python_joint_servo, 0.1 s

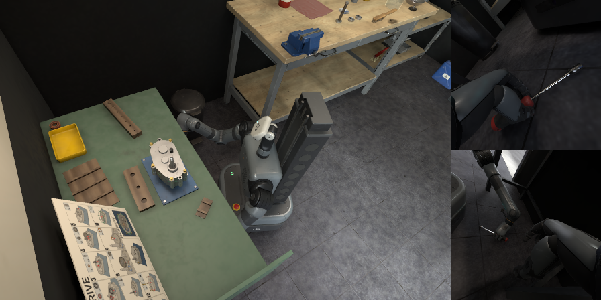R joints 21 26 3 129 67 -112 -23, 471 -176 414, 0 0 -100, 34 94 0, 39, tips 17 9 124, 27 84 125, 6 43 75, -13 40 67. L joints 26 26 -48 75 75 -66 -80, 462 69 22, 0 0 -100, 30 95 0, 15, tips 17 -28 123, 25 -60 125, 6 -59 124, -14 -62 121. Torso joints 45. Base. Camera 436 752 1807, -14 -56 -82, -99 9 10
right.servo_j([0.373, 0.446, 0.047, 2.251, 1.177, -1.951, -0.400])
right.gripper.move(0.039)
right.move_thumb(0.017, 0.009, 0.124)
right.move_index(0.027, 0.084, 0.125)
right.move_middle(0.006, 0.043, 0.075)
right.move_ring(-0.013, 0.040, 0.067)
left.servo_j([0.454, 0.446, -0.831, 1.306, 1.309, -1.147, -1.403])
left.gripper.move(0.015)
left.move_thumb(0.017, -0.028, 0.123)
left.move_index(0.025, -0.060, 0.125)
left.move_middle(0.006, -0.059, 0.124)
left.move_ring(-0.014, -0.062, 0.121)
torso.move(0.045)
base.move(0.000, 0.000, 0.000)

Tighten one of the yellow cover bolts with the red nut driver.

right.move_index(0.027, 0.083, 0.125)
right.move_ring(-0.013, 0.040, 0.068)
left.servo_j([0.450, 0.463, -0.824, 1.347, 1.306, -1.162, -1.378])
left.gripper.move(0.000)
left.move_thumb(0.020, -0.056, 0.113)
left.move_index(0.024, -0.046, 0.119)
left.move_middle(0.006, -0.052, 0.121)
left.move_ring(-0.014, -0.060, 0.120)
